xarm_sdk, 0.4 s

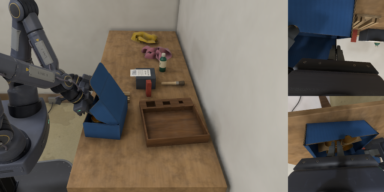R 428 -81 76, 51 15 -85, 8 97 22, 6. L 476 27 118, 93 -15 -34, 16 99 0, 4. Base. Camera 483 -943 772, 15 80 -58, 99 -17 2
right.set_servo_cartesian([427.7, -81.0, 75.8, 165.2, 28.9, 168.0])
right.set_gripper_position(46)
left.set_servo_cartesian([475.5, 27.1, 118.0, 179.9, 70.0, 170.4])
left.set_gripper_position(34)
base.move(0.0, 0.0, 0.0)

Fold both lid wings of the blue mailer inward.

right.set_servo_cartesian([427.3, -80.8, 77.0, 165.2, 28.9, 168.1])
right.set_gripper_position(75)
left.set_servo_cartesian([476.9, 33.4, 116.9, 171.3, 70.1, 157.7])
left.set_gripper_position(50)
